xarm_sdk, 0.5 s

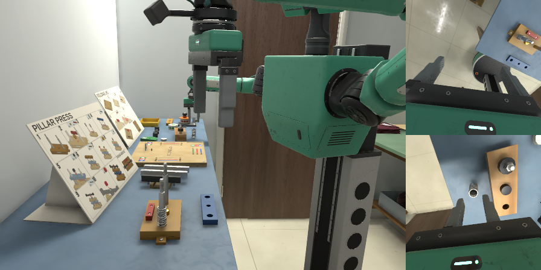R 222 -753 102, 0 1 -100, 96 -27 -1, 36. L 538 373 349, 0 0 -100, 0 -100 0, 110. Base. Camera 707 829 431, -31 -92 -24, -95 32 2
right.set_servo_cartesian([222.0, -752.6, 101.7, -179.7, -0.2, 74.4])
right.set_gripper_position(276)
left.set_servo_cartesian([538.4, 373.3, 348.5, 180.0, 0.1, 0.0])
left.set_gripper_position(850)
base.move(0.0, 0.0, 0.0)

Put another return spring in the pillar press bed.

right.set_servo_cartesian([221.8, -755.5, 58.6, -179.6, -0.2, 74.4])
left.set_servo_cartesian([538.5, 373.1, 348.5, 179.9, 0.0, 0.0])
